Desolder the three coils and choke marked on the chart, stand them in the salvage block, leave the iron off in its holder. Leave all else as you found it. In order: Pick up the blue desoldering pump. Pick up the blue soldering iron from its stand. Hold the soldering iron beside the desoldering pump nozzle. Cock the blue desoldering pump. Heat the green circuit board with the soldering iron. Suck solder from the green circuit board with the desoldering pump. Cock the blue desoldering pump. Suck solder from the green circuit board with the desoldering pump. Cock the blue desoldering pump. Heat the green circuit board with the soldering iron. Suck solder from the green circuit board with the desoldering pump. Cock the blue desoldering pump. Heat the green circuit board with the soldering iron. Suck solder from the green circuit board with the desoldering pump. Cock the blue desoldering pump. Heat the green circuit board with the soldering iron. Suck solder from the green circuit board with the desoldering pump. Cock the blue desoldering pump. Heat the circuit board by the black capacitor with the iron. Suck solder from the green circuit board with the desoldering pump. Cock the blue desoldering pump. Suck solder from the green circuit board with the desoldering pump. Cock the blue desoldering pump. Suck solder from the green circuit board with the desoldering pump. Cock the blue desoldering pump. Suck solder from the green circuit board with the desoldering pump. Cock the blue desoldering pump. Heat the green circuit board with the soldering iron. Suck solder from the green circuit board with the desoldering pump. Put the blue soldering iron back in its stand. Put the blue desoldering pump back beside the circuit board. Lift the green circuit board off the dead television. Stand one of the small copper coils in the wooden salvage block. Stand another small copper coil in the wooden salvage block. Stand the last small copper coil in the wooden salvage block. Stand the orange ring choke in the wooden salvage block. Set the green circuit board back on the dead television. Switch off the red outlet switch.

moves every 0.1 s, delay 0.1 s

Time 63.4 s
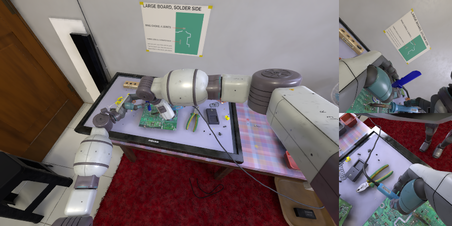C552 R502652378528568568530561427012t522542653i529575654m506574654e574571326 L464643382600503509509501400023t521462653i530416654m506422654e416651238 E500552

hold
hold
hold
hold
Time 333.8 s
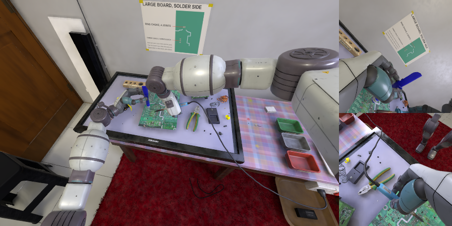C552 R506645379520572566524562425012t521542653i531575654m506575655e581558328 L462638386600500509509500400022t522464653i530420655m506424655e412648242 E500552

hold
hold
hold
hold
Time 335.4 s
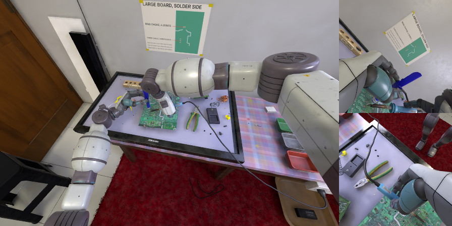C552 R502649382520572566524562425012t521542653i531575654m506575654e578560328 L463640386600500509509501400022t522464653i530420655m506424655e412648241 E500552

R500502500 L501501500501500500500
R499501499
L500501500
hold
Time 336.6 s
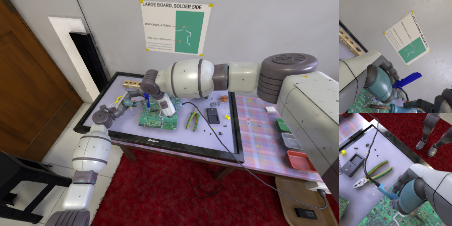C552 R502649382519572567524562426012t521542653i531575654m506575654e577560328 L463641386600500509509502400022t521464653i530420655m506424655e413649242 E500552

hold
hold
hold
hold
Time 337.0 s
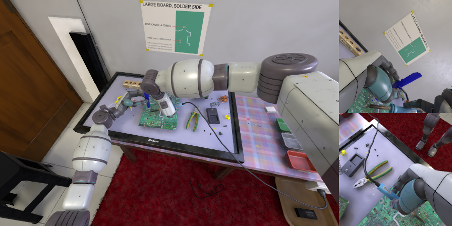C552 R502649382519572567524562426012t521542653i531575654m506575654e577560328 L463641386600500509509502400022t521464653i530420655m506424655e413649242 E500552

hold
Rt500529488i499481492
hold
hold
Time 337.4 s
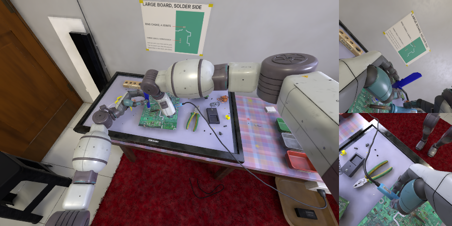C552 R502649382519572567524562426012t521542653i531575654m506575654e577560328 L463641386600500509509502400022t521464653i530420655m506424655e413649242 E500552

hold
hold
L500501500
hold
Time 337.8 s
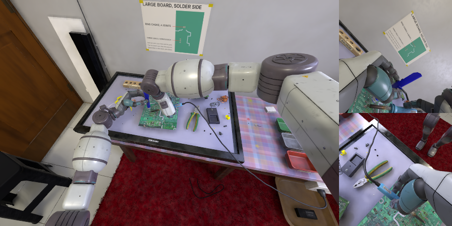C552 R502649382519572567524562426012t521542653i531575654m506575654e577560328 L463641386600501509509502400022t521464653i530420655m506424655e413649242 E500552

hold
hold
hold
hold
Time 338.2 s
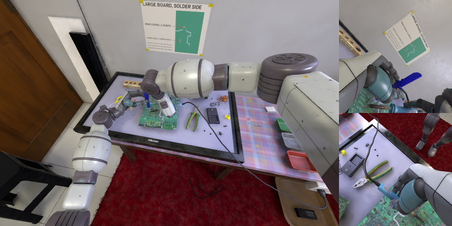C552 R502649382519572567524562426012t521542653i531575654m506575654e577560328 L463641386600500509509502400022t521464653i530420655m506424655e413649242 E500552

hold
hold
hold
hold
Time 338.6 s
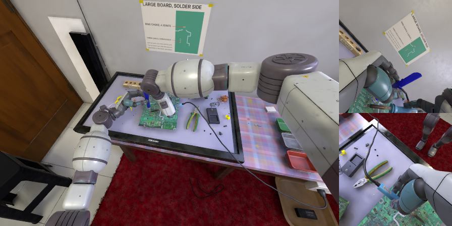C552 R502649382519572567524562426012t521542653i531575654m506575654e577560328 L463641386600500509509502400022t521464653i530420655m506424655e413649242 E500552

hold
hold
hold
Rt499529488
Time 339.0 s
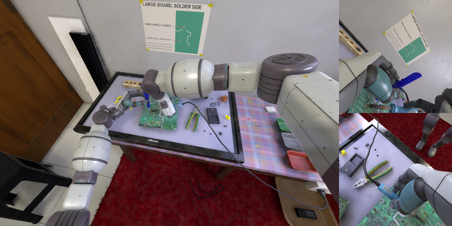C552 R502649382519572567524562426012t521542653i531575654m506575654e577560328 L463641386600500509509502400022t521464653i530420655m506424655e413649242 E500552

hold
hold
hold
hold
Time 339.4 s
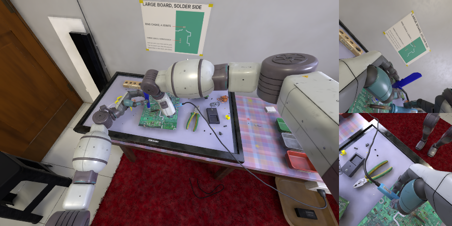C552 R502649382519572567524562426012t520542653i530575654m505575654e577560328 L463641386600500509509502400022t521464653i530420655m506424655e413649242 E500552

hold
hold
hold
hold
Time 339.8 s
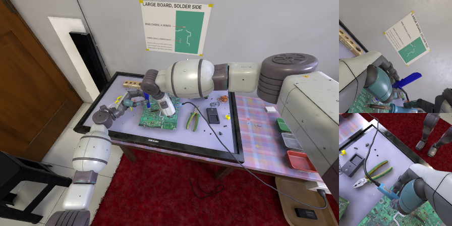C552 R502649382519572567524562426012t520542653i530575654m505575654e577560328 L463641386600500509509502400022t521464653i530420655m506424655e413649242 E500552

hold
L500501500
hold
hold
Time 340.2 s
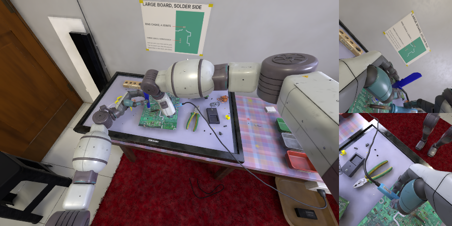C552 R502649382519572567524562426012t520542653i530575654m505575654e577560328 L463641386600501509509502400022t521464653i530420655m506424655e413649242 E500552

hold
hold
hold
hold
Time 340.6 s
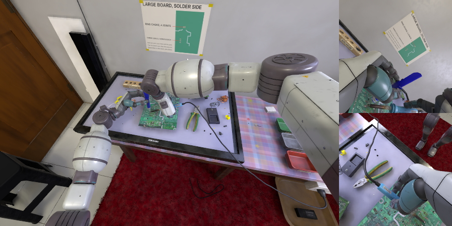C552 R502649382519572567524562426012t520542653i530575654m505575654e577560328 L463641386600500509509502400022t521464653i530420655m506424655e413649242 E500552

hold
hold
hold
hold
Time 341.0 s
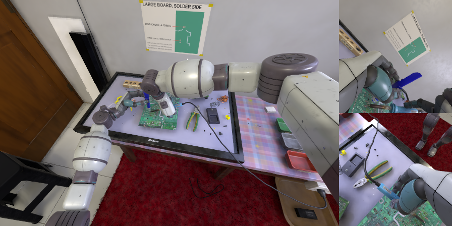C552 R502649382519572567524562426012t520542653i530575654m505575654e577560328 L463641386600500509509502400022t521464653i530420655m506424655e413649242 E500552

hold
R504498500 L500503499
R508497500 L500505498
R508497500t498529488 L500505498
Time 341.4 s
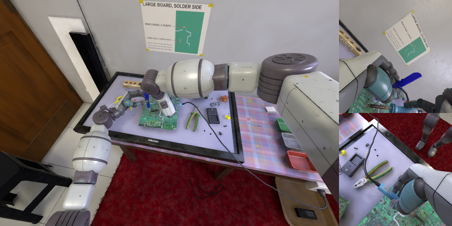C552 R503649382519572567524562426012t520542652i530575654m505575654e579560328 L463642386600501509509502400022t521464653i530420655m506424655e414649241 E500552

hold
hold
hold
L500500501t501492498i499506498m500502499
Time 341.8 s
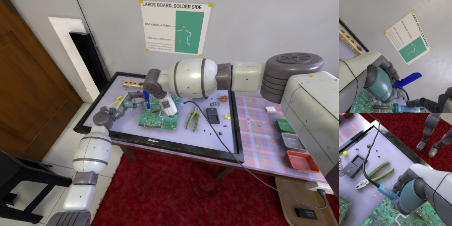C552 R504649382519572567524562426012t519542652i530575654m505576655e580560328 L463643385600500509509502400022t521464653i530420655m506424655e414649241 E500552

L500500502t502487497i499509497m500504498
Lt502485496i499510497m500505498
hold
L500500500
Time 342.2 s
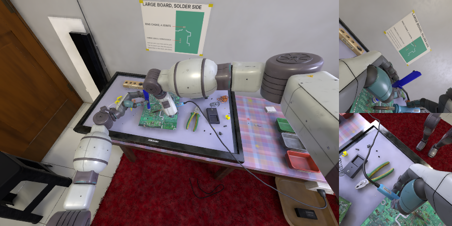C552 R504649382519572567524562426012t519542652i530575654m505576655e580560328 L463643386600500509509502400019t522462653i529421654m505424654e414649242 E500552

Lt501487497
hold
hold
hold
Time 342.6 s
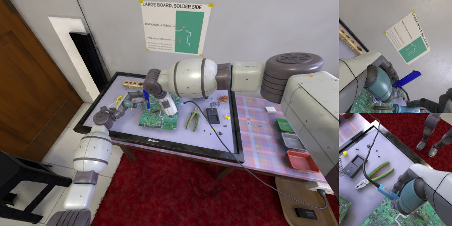C552 R504649382519572567524562426012t519542652i530575654m505576655e580560328 L463643386600500509509502400019t522462653i529421654m505424654e414649242 E500552

hold
hold
R503495499 L501493500
R507490498e507491500 L501485500
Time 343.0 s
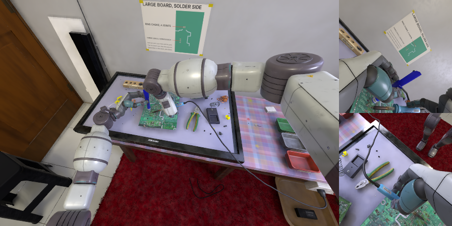C552 R504649381519572567524562426012t519542652i530575654m505576655e580560328 L463643386600500509509502400019t522462653i529421654m505424654e414649242 E500552

R510487497e509488500 L500480500
R510488497 L500482499
R506493498 L500489499
L500496500
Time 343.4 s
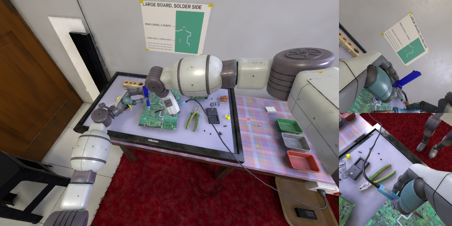C552 R508644381519572567525562426012t518543652i530575654m505577655e584556327 L463636386600501509509502400019t522462653i529421654m505424654e411648242 E500552

R500500500t501528489m501489496
hold
Lt500487496i500510497
hold
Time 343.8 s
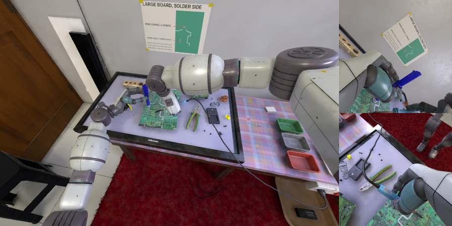C552 R508644380519572567525562426012t518543652i531575654m506577655e584556327 L463635386600501509509502400019t522462653i529421654m505424654e411648242 E500552

R506494495 L496497495
R519484486 L489493486499500500500
R527479474500500500500 L485492477495500500500
R522485461500501502500 L489494472489501500500
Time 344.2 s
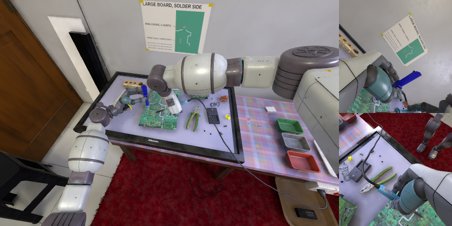C552 R513640377519572567525562426013t518542652i531574654m506577655e592553325 L460634382600501509509501400019t521462653i529422654m505424654e407648237 E500552

R511497453500502503500 L495500470485502499500e463491473
R503505448500503503500t503529488 L498503470483502499500e463489474
R500509446499503504500 L499505470482502499500
R500510445499503504500e515510491 L499504470482502500500
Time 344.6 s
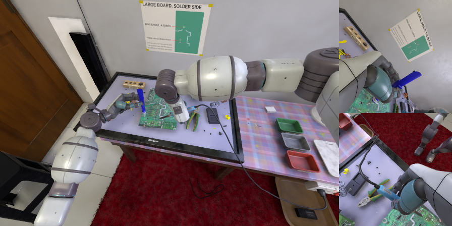C552 R517639358518572567520564425013t518542652i531574654m506577655e602555321 L458634371600502508508480402019t521462653i529422654m505424654e393644226 E500552

R500510444500503504500e512510492 L499504469482502500500
R499510444500503504500e512512492 L499504470482502500500
R499510444499503505500e511515491 L499504470482502499500
R500510445499503505500 L499504470482502499500
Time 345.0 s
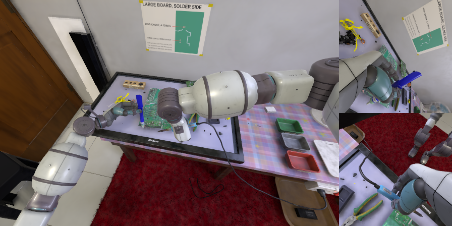C552 R516643336516573566513565425013t518542652i531574654m506577655e606560318 L458636358600503505506456410019t521462653i529422654m505424654e381638219 E500552

R500509445500503504500 L499504470482502500500
R500509445500503504500 L500506470482502500500
R499510446500503504500 L501507471482502500500
R498511447499502505500 L502509472482502500500
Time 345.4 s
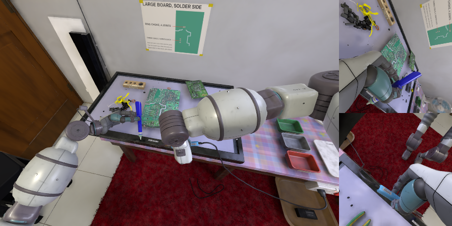C552 R516646316515574566507566425012t518542652i531574654m506577655e608565315 L457637348600503504505438422019t521462653i529422654m505424654e374633214 E500552

R494515451499502504500t504529489m501488495e495525494 L503511473482502500500
R488522459500503504500e487527497 L505516472482502500500
R480529467500503504500 L508519473482502499500
R474536473500502504500 L510523473482503499500
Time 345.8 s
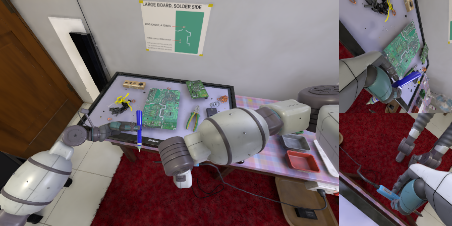C552 R513654296513574566499566425013t519542652i531574654m507577655e604579312 L459643335600503501503418443019t521462653i529422654m505424654e367628209 E500552

R470539478500502503500 L512526474482503500500
R469541479500502503500 L513527475482502500500
R468540480500502504500 L514528475482502500500t500487497
R469541480500501504500 L515529475482502500500e505504499
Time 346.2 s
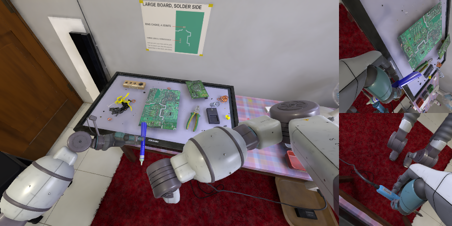C552 R501670286512575565494566425013t519542652i531574654m507577655e592595310 L464653324600501498501406465019t521462653i529422654m505424654e367627208 E500552

R472541482500501504500t505529488i498482493 L515528476483502500500
R477542487 L516528478483501500500
R483543492499500502500 L516526481486501500500
R488545497 L518525485491501500500
